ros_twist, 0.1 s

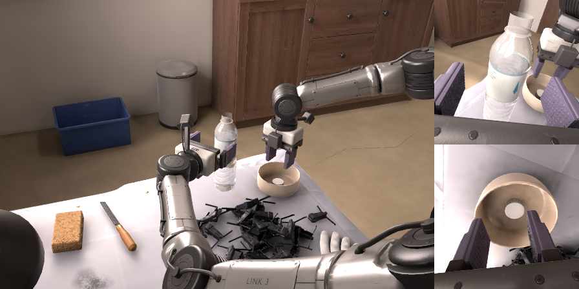R 613 -203 83, 0 0 -100, -99 -16 0, 48. L 683 -23 162, 32 -95 -6, -95 -32 0, 94. Base. Camera -15 574 722, 64 -56 -52, -65 -76 2

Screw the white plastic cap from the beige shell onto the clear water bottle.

right_twist: {linear: {x: -0.004, y: 0.001, z: 0.000}, angular: {x: 0.00, y: 0.00, z: 0.00}}
right_gripper: {position: 0.048}
left_twist: {linear: {x: 0.000, y: 0.000, z: 0.000}, angular: {x: 0.00, y: 0.00, z: 0.00}}
left_gripper: {position: 0.094}
cmd_vel: {linear: {x: 0.000, y: 0.000}, angular: {z: 0.00}}
